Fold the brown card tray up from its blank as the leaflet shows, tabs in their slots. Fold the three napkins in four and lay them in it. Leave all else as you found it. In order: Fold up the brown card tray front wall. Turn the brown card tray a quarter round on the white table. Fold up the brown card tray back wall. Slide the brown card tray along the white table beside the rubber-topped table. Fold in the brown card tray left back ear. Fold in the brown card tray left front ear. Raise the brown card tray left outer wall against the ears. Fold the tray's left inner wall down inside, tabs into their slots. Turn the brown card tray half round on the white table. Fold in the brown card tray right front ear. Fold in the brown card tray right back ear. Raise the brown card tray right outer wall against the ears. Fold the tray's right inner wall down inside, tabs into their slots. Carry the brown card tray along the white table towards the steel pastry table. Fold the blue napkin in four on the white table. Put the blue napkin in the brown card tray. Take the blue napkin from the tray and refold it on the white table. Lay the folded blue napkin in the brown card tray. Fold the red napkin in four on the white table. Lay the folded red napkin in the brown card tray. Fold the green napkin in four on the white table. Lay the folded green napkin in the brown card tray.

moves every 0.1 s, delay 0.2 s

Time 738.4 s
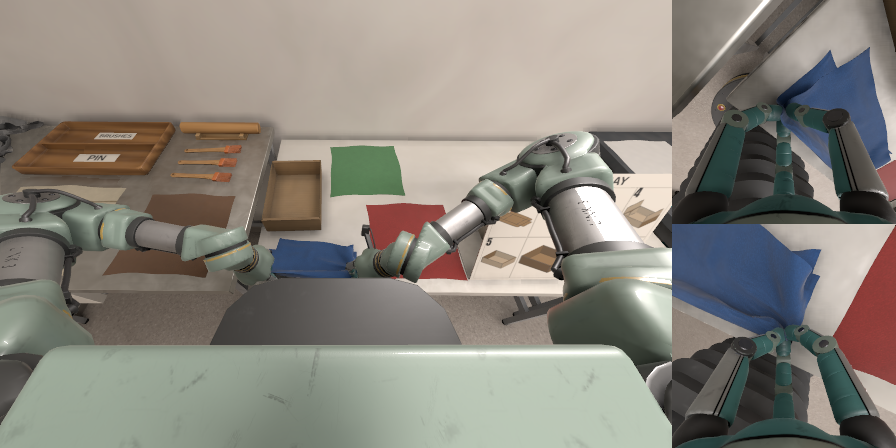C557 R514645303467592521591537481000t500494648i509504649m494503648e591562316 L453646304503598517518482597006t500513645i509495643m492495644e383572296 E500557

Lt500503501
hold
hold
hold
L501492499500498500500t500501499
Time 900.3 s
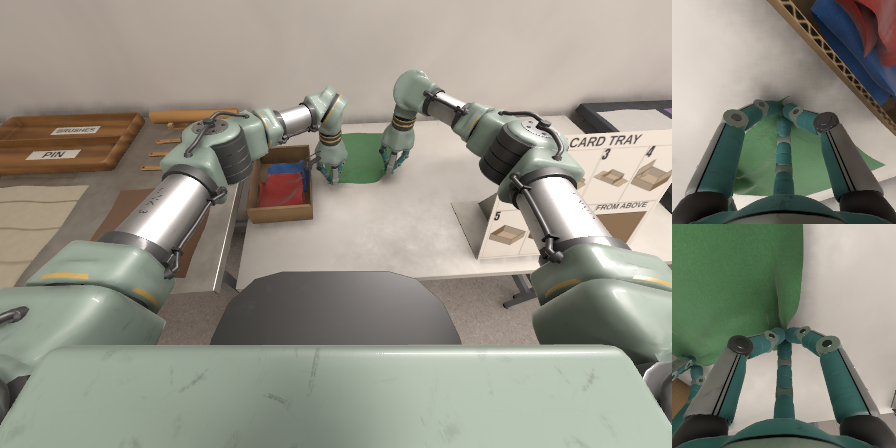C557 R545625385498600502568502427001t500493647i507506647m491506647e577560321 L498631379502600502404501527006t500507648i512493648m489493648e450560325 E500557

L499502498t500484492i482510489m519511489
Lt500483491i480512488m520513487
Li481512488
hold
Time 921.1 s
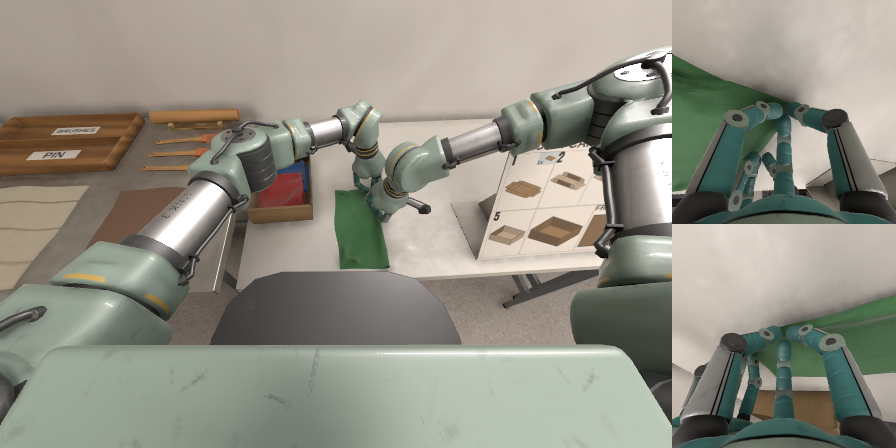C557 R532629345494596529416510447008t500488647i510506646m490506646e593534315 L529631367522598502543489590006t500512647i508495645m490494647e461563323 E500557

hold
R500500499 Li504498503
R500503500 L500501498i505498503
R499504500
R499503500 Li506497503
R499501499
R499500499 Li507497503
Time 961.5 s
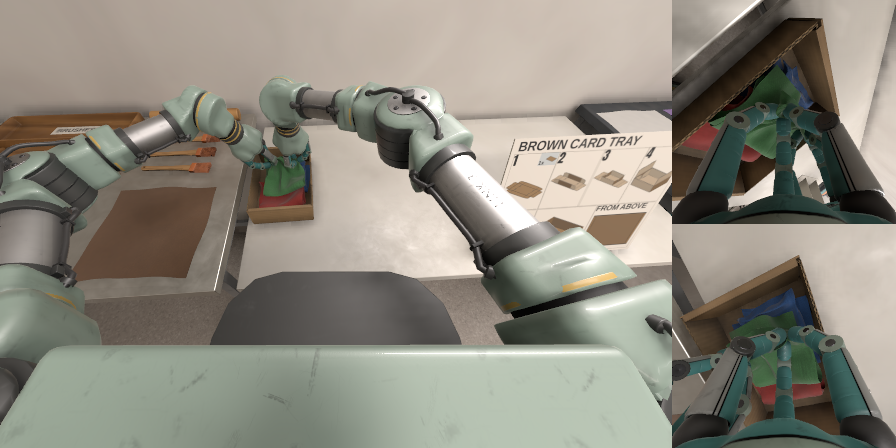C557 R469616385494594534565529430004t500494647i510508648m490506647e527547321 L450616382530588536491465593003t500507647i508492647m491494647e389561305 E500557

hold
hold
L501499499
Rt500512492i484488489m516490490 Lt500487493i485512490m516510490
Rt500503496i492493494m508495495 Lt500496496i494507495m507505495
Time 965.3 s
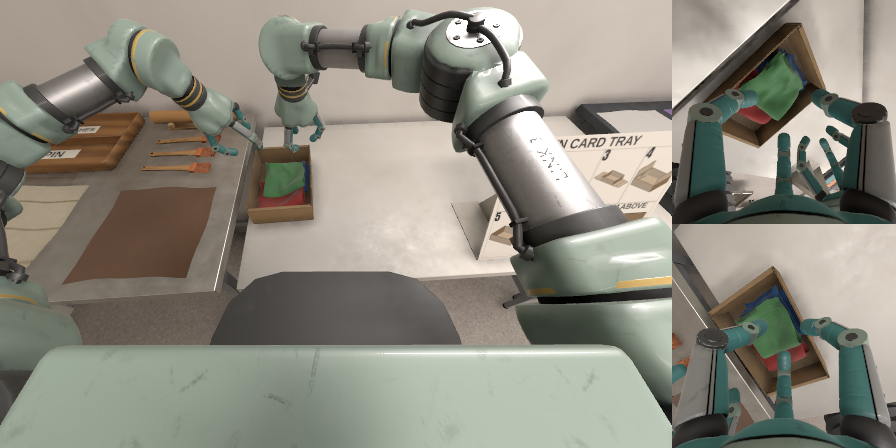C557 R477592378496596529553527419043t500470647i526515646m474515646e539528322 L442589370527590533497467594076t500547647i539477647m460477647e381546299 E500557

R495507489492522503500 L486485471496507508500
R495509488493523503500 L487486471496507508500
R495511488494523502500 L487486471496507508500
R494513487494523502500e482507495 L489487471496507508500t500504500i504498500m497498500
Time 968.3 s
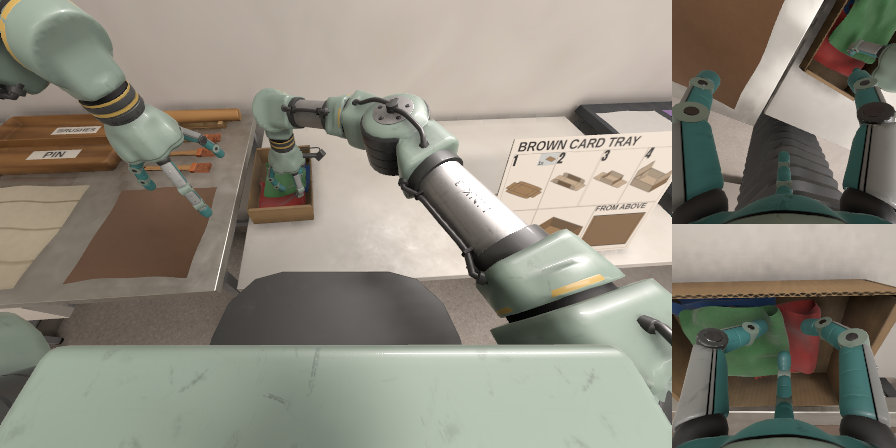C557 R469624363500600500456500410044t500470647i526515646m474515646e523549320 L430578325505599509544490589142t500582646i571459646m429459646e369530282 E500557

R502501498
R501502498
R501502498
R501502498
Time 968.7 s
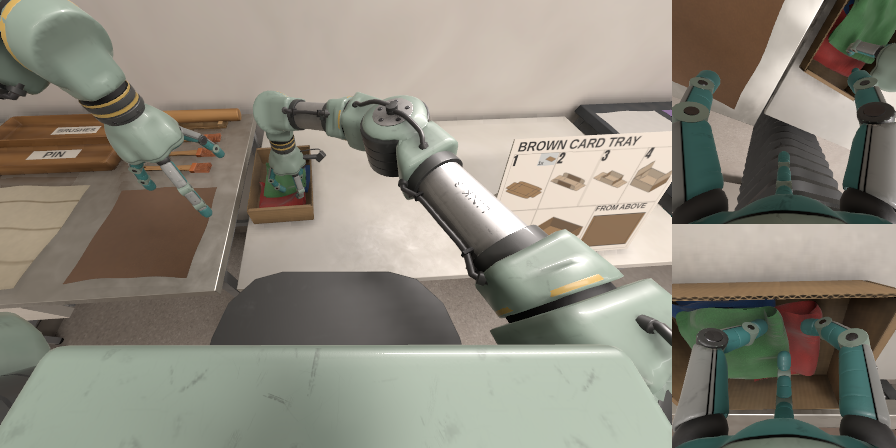C557 R469625363500600500456500410044t500470647i526515646m474515646e523550320 L430578325505599509544490589142t500582646i571459646m429459646e369530282 E500557

R501502498
hold
R501502499
hold
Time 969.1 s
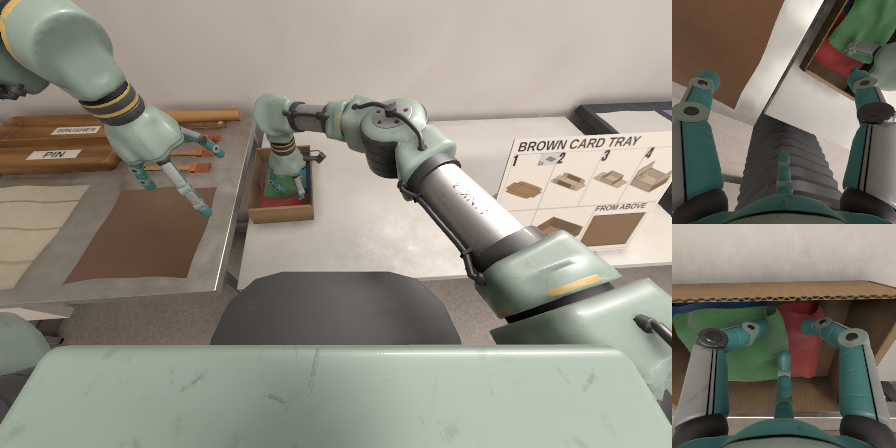C557 R469626363500600500456500410044t500470646i526515646m474515646e523551320 L430578325505599509544490589142t500582646i571459646m429459646e369530282 E500557

R502502498
hold
R502500498
hold
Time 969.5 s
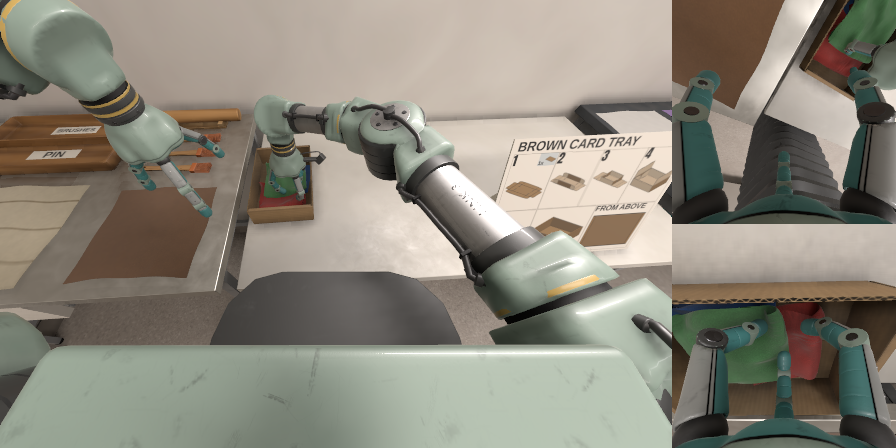C557 R469627363500600500456500410044t500470646i526515646m474515646e523552319 L430578325505599509544490589142t500582646i571459646m429459646e369530282 E500557

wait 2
R501499498
hold
R501500498
hold
R501500498
R501501498
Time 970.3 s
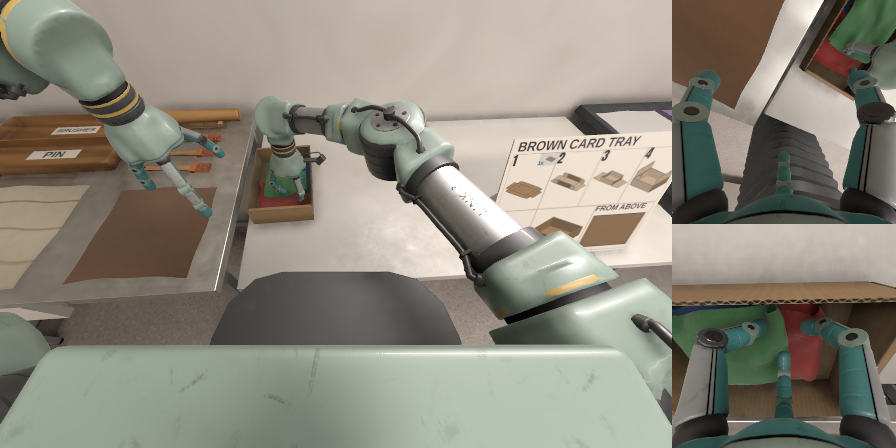C557 R469627363500600500455500410044t500470646i526515646m474515646e523552319 L430578325505599509544490589142t500582646i571459646m429459646e369530282 E500557

hold
hold
Rt500499500
hold
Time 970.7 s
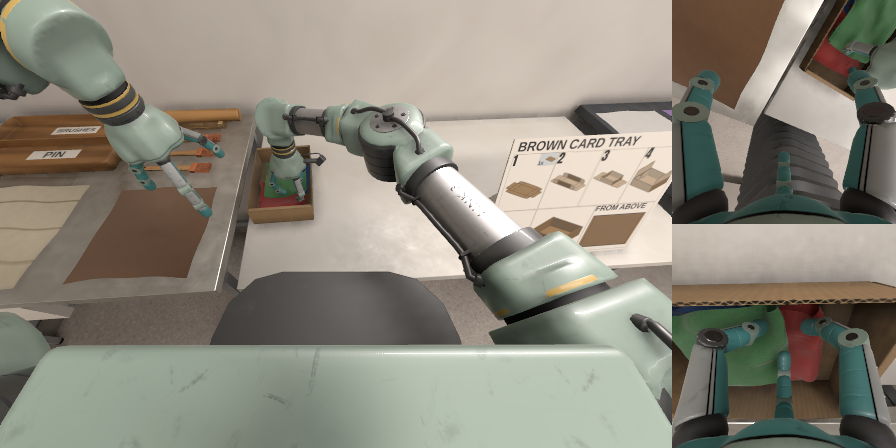C557 R468628363500600500456500410044t500470646i526515646m474515646e523553319 L430578325505599509544490589142t500582646i571459646m429459646e369530282 E500557

R502500499
hold
hold
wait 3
R502488498
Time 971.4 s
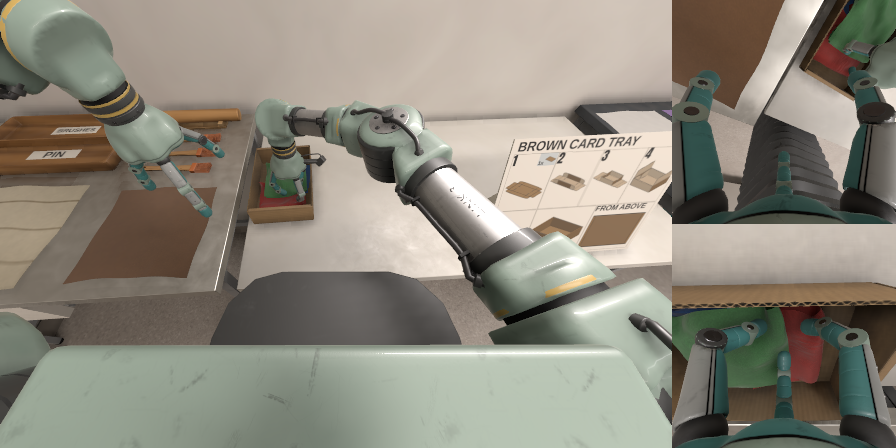C557 R469628363500600500456500410044t500470646i526515646m474515646e522553319 L430578325505599509544490589142t500582646i571459646m429459646e369530282 E500557

R502478498
R502469498
R503466497t500498500i502501500m498501500
R504466497
R505465497t500499500
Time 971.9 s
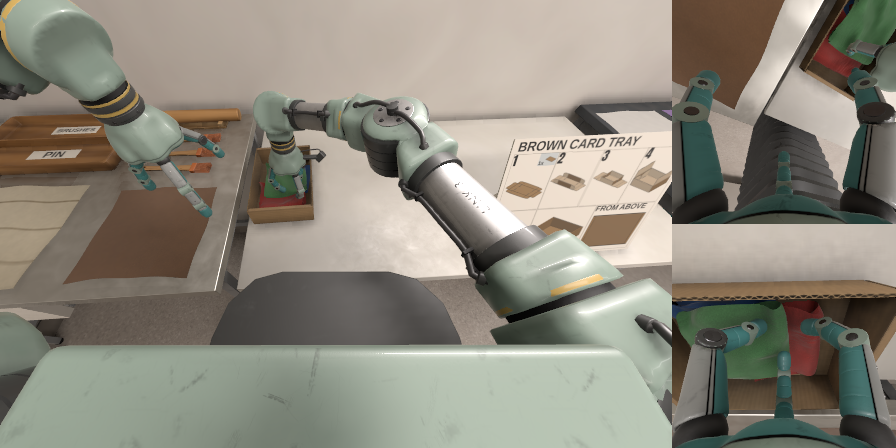C557 R469623363500600500455500410044t500470646i526515646m474515646e524550320 L430578325505599509544490589142t500582646i571459646m429459646e369530282 E500557

R506466497
R507466496
R509467495e508478501
R511468494t500495500i504502500m496502500e510477501
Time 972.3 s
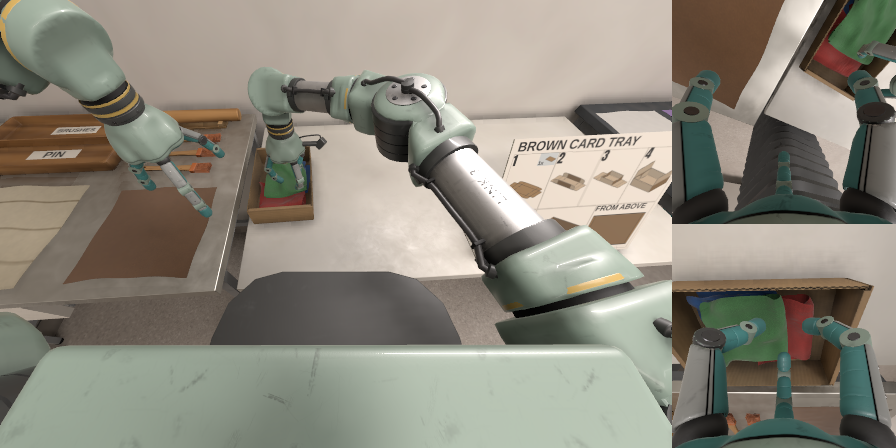C557 R470613362500600500455500410048t500468646i528516646m472516646e527543321 L430578325505599509544490589142t500582646i571459646m429459646e369530282 E500557

R516470491t500487500i511507500m488507500
R520472488501501502500t500479500i518510500m482510500
R525475484502501503500t500479500i519511500m481511500
R528477482502502503500
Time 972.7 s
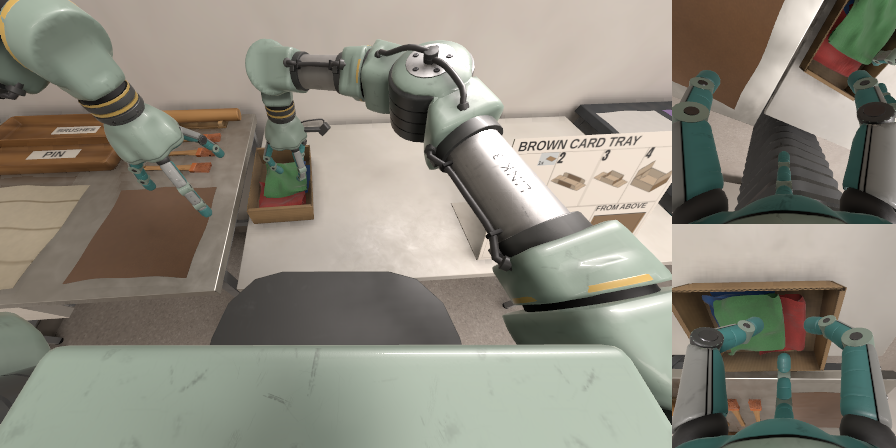C557 R473602361500600500456500410057t500463647i532518646m469518646e531534321 L430577325505599509544490589142t500582646i571459646m429459646e369530282 E500557

R529478481502502503500
R529478481501502503500
R529478481501501503500
R527479482501501503500
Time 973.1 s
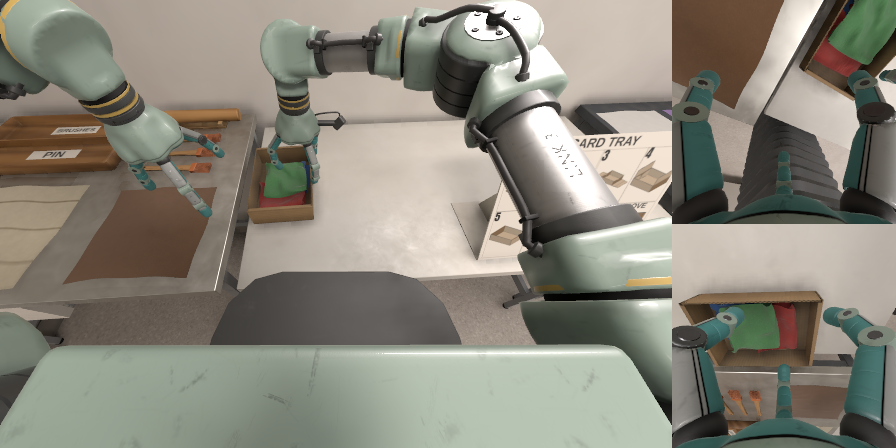C557 R481595356497600503454501411098t500442647i550528647m451529647e545526322 L430577325505599509544490589142t500582646i571459646m429459646e369530282 E500557

R520484487
hold
hold
R501499499500500500500
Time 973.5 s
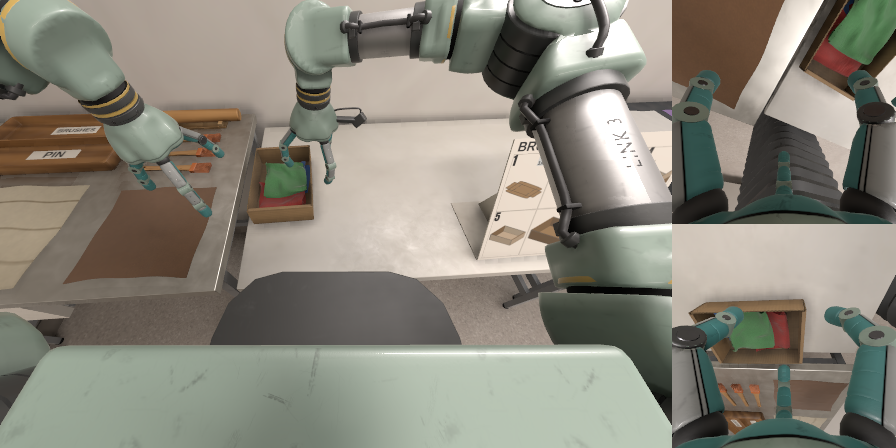C557 R488589351494600504453501412100t500442647i550529646m450529646e558520321 L430578325505599509544490589142t500582646i571459646m429459646e369530282 E500557

hold
hold
hold
hold
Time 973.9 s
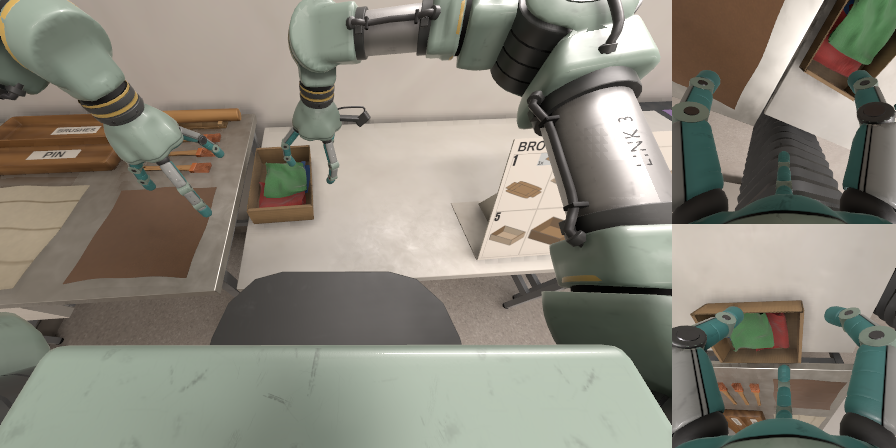C557 R490588350493600505453501412100t500442647i550529646m450529646e559519321 L430578325505599509544490589142t500582646i571459646m429459646e369530282 E500557

R512495491500501500500t500497500i503502500m497502500
R522491485t500488500i510506500m490506500
R532487479501502501500t500481500i517510500m483510500e533485492
R535486477501502501500t500482501i517510500m482510500e536484490
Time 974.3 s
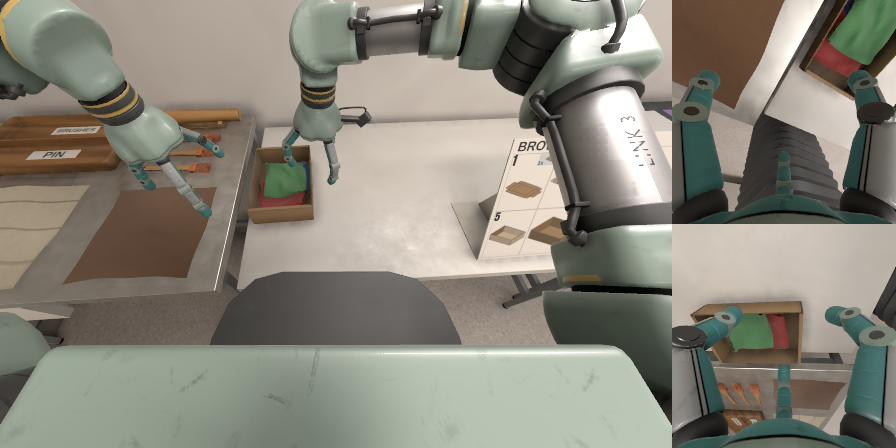C557 R490588350493600505452501412101t500441647i551529646m449529646e559519321 L430578325505599509544490589142t500582646i571459646m429459646e369530282 E500557

R536486476e536484488
R535487476500502500500t500494500
R534487477500502500500t500496499
R534487477500502500500t500499499
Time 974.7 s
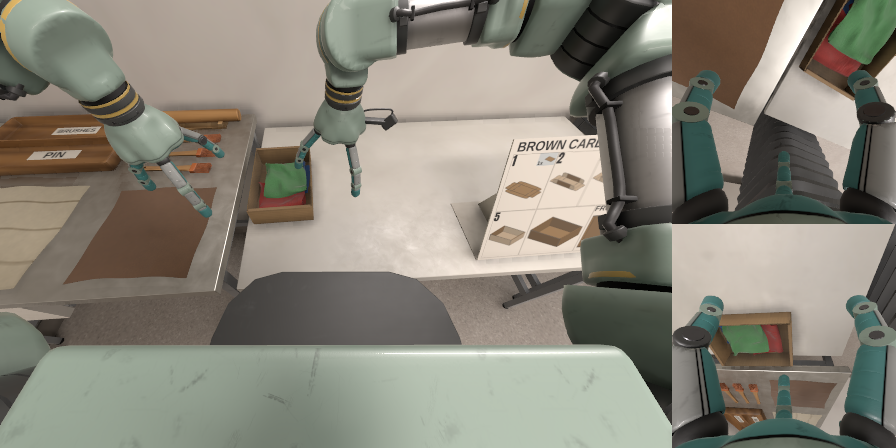C557 R502583342492600506450502413142t500420648i570541647m429541646e571514318 L430578325505599509544490589142t500582646i571459646m429459646e369531282 E500557

R534487477500502500500
R533488478500502500500
R524491484
hold
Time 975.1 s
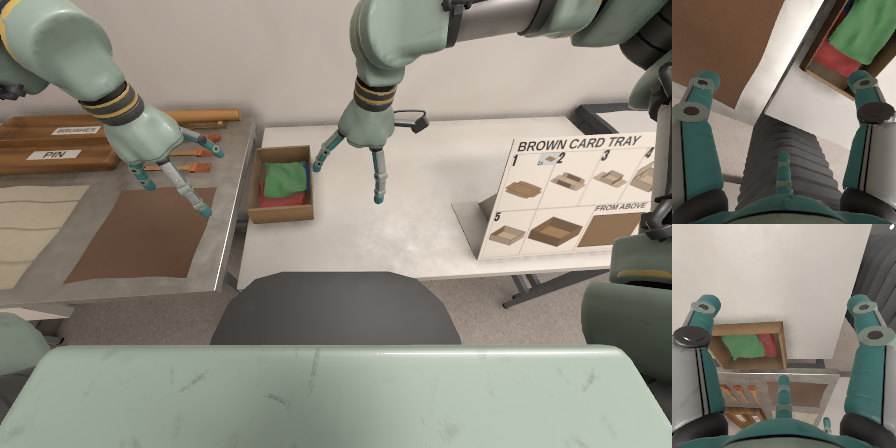C557 R513579335492599507448502414142t500418647i571541647m429541647e583509312 L430578325505599509544490589142t500582646i571459646m429459646e369531282 E500557

hold
hold
hold
hold
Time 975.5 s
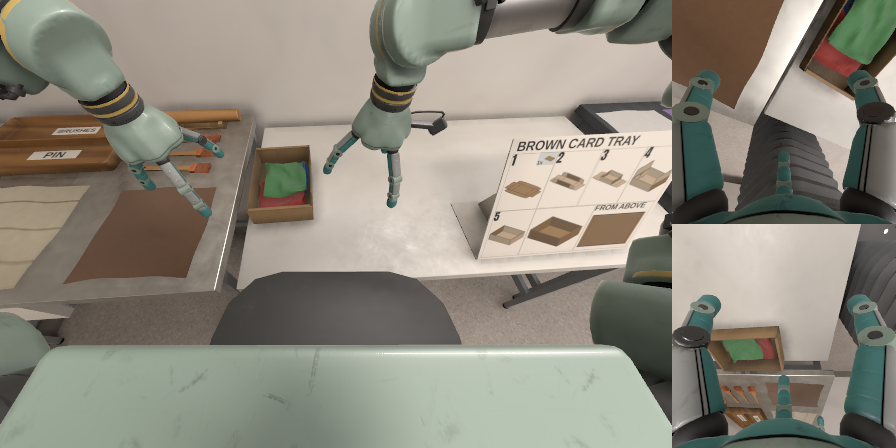C557 R517578332492599507447502415142t500418647i571541647m429541647e588508309 L430578325505599509544490589142t500582646i571459646m429459646e369531282 E500557

hold
hold
hold
hold
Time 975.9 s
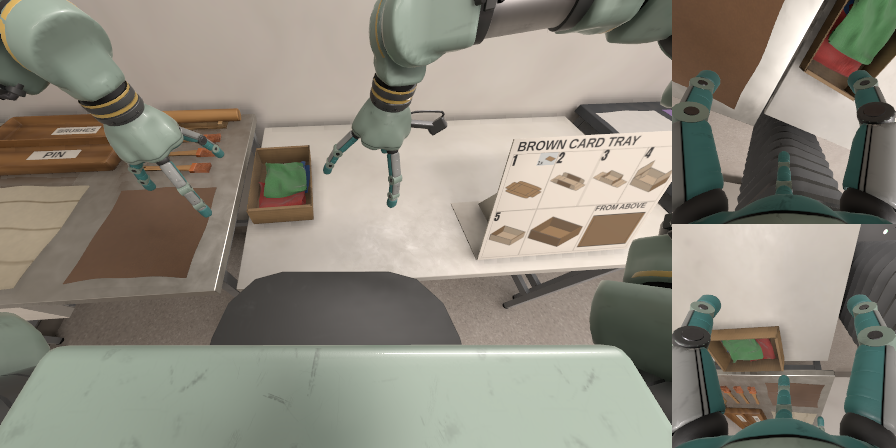C557 R517578332493600507447502415142t500418647i571541647m429541647e588508309 L430578325505599509544490589142t500582646i571459646m429459646e369531282 E500557

hold
hold
hold
hold
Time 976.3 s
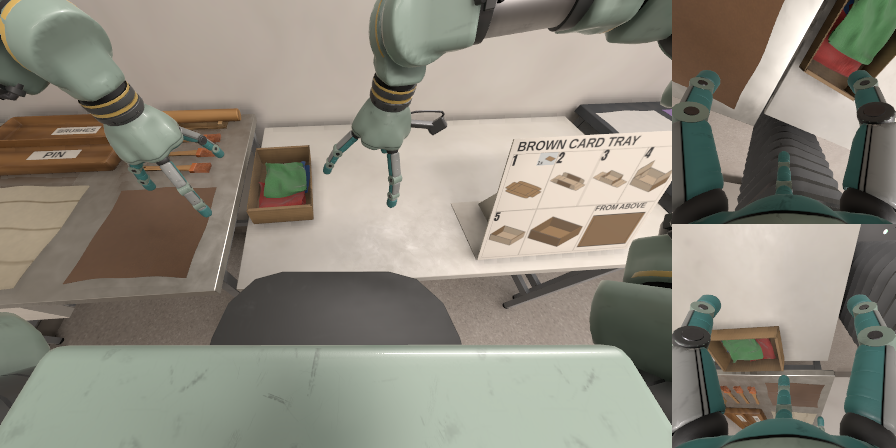C557 R517578332493600507447502415142t500418647i571541647m429541647e588508309 L430578325505599509544490589142t500582646i571459646m429459646e369531282 E500557

done
